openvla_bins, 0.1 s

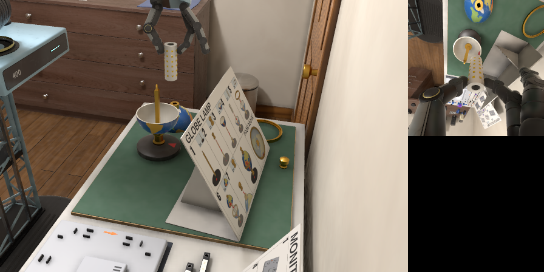R -93 -251 1119, -2 97 22, 100 1 2, 30, tips 0 -28 176, 30 100 174, 0 25 178, -30 96 176. Base. Camera 745, 3 -84 -54

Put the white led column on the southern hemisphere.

120 131 125 129 126 127 26 128 128 128 128 128 128 128 128 128 128 128 128 128 128 128
